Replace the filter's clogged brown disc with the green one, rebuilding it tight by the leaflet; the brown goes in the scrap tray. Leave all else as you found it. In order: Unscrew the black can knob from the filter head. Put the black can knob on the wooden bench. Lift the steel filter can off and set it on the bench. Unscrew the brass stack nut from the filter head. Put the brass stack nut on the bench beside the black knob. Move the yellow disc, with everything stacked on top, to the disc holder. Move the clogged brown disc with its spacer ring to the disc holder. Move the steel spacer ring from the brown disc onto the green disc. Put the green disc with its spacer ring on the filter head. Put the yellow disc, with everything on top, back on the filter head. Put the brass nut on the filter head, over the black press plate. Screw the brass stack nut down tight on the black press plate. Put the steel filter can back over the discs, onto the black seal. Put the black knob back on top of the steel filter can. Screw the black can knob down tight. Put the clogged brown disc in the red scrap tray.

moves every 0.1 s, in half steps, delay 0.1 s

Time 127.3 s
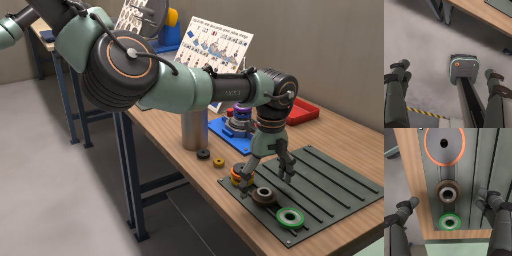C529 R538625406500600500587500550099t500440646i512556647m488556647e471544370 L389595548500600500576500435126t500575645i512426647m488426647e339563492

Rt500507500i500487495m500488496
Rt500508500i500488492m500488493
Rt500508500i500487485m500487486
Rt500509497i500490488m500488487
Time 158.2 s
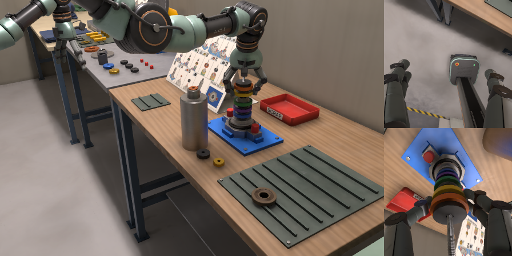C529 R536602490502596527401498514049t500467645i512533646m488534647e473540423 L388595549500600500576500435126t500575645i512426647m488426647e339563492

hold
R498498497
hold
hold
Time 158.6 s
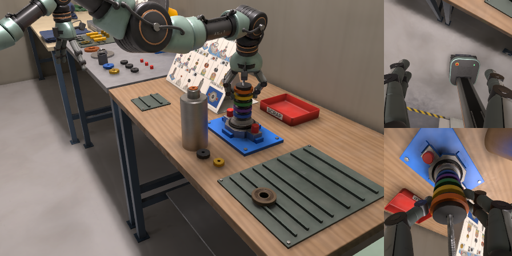C529 R536604489502596528401498514049t500467645i512533646m488534647e473539424 L388595549500600500576500435126t500575645i512426647m488426647e339563492

R497498499t500519495i500486497m500484496
Rt500506499i500495499m500494499
R497498499500498500500t500499500i500501500m500501500
R498498497t500498500i500502500m500502500
R496498491t500497500i500503500m500503500
R495496479500502500500t500497500i500504500m500504500
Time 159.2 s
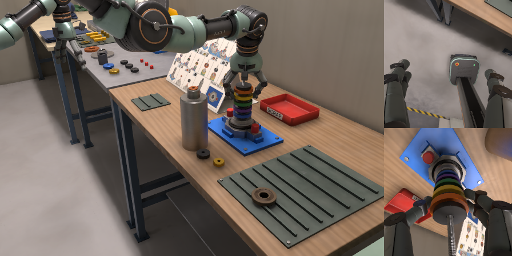C529 R536604490502596528401498513053t500465645i512535646m488535647e473539424 L388595549500600500576500435126t500575645i512426647m488426647e339563492

R492494460t500488500i500512500m500511500
R490494444t500487500i500512500m500511500
R488494436t500490500
R490494439i500504500
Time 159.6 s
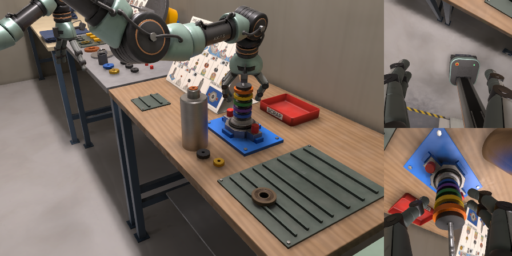C529 R535604482502596527401498514072t500455646i512544646m488544647e471544416 L388595549500600500576500435126t500575645i512426647m488426647e339563492

R491496455
R495496475
R497496488
hold
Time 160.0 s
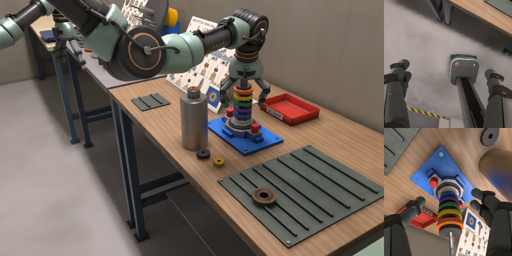C529 R533603473502596528401498514080t500451646i512548646m488548647e470548406 L388595548500600500576500435126t500575645i512426647m488426647e339563492

hold
hold
Rm500501500
Rt500496501i500504501m500504501
Rt500487502i500512502m500513502
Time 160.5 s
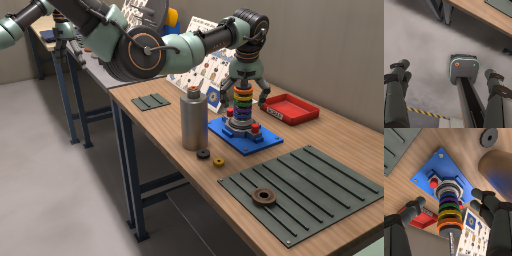C529 R533603472502596528401498514080t500451646i512548646m488548647e470548406 L388595549500600500576500435126t500575645i512426647m488426647e339563492

Rt500481501i500520501m500519501
Rt500480499i500520499m500517499
Rt500486498i500514498m500514498
Rt500492499i500507499
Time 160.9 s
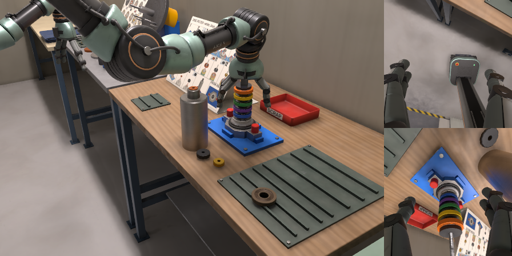C529 R534603472502596527401498514122t500430646i512569647m488567648e470548406 L388595549500600500576500435126t500575645i512426647m488426647e339563492

hold
Rt500499500
R496498498t500505500i500495500m500495500
R492502491499498498500t500513500i500488500m500488500
R486504483496494498500i500489500m500488500
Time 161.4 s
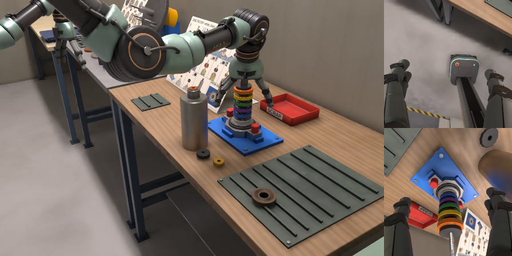C529 R533603472502596528401498514126t500426646i512573647m488573647e470548406 L388595549500600500576500435126t500575645i512426647m488426647e339563492

R477510470492486498500t500509499i500489499m500489499
R468514457486480497500t500507500i500489500m500489500
R458520446483478497500t500506500i500489500m500488500
R456522443481476496500t500506500i500488500m500487500
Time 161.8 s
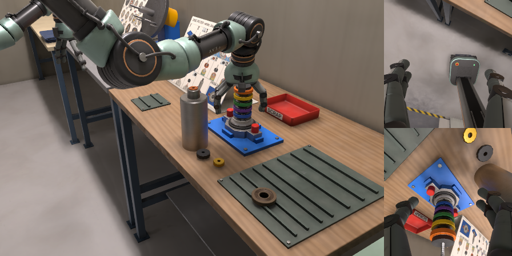C529 R529606466501598522400500505101t500439646i512557647m488557646e468550401 L388595549500600500576500435126t500575645i512426647m488426647e339563492

R455526441481474496500t500506500i500489498m500488497
R456528443482474498500t500507499i500488493m500488491
R457542445481474501500t500508499i500487487m500487484
R464552454484478501500t500509498i500488486m500489487
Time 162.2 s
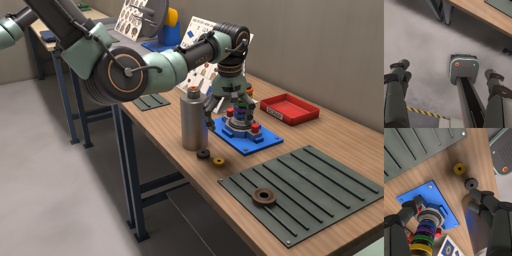C529 R520612454501600508401502486078t500447646i512542644m488541643e462555393 L388595549500600500576500435126t500575645i512426647m488426647e339563492

R473564468488486501500t500509494i500496493m500496493
R486562483494494499500t500510491i500497496m500497498
R493548493t500511487i500498498
R496532498500498500500t500510494i500499499m500498499
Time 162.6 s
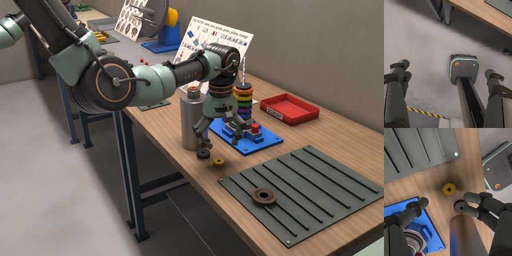C529 R515624447500600500403500475055t500459640i512532632m488531631e457557392 L388595549500600500576500435126t500575645i512426647m488426647e339563492

R499512498t500506501i500495498m500494498
Rt500498502i500499500m500500501
Rt500500495m500501501
Rt500501494
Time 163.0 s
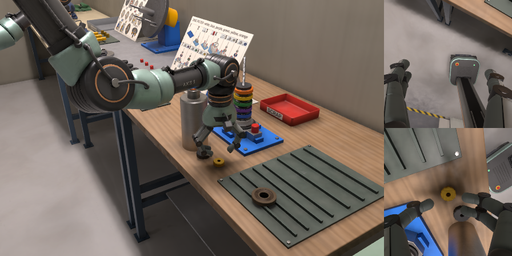C529 R514629446500600500403500474043t500468636i512528630m488527630e456558393 L388595549500600500576500435126t500575645i512426647m488426647e339563492

R497500499t500503498i500496499m500496499
R500510500t500503499i500499500m500499500
R499522498t500501499i500498499m500498499
R499532498t500502498i500501500m500501500
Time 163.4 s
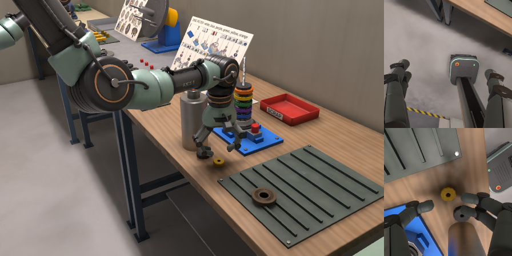C529 R514630446500600500403500474041t500469631i512527630m488527630e456558394 L388595549500600500576500435126t500575645i512426647m488426647e339563492

R497536499t500501499
R497532499t500501500
R499526498
R499514498
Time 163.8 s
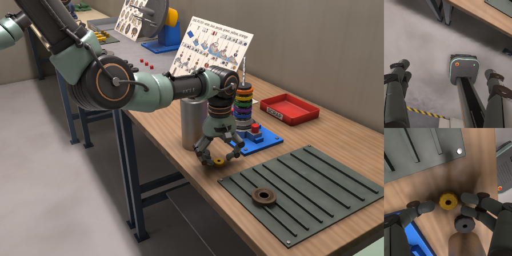C529 R514637446500600500403500474040t500471629i512528630m488527630e456558396 L388595549500600500576500435126t500575645i512426647m488426647e339563492

hold
hold
hold
Rt500509500i500492500m500492500
Rt500502499i500499500m500499500
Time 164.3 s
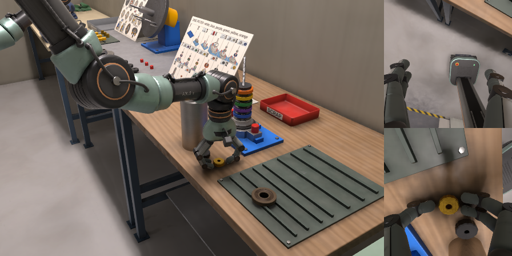C529 R514639446500600500403500474040t500471629i512528630m488528630e456558397 L388595549500600500576500435126t500575645i512426647m488426647e339563492

Rt500508497i500494498m500494498
Rt500502500i500495500m500495500
Ri500496501m500496501
Rt500496501i500497501m500501501
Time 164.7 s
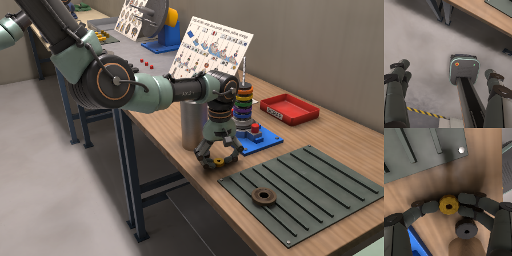C529 R514639446500600500403500474027t500478628i512522629m488522629e456558397 L388595549500600500576500435126t500575645i512426647m488426647e339563492

Rt500502499i500497499m500497499
Rt500511494i500491495m500491495
Rt500516492i500488494m500487494
Rt500511495i500491496m500491496
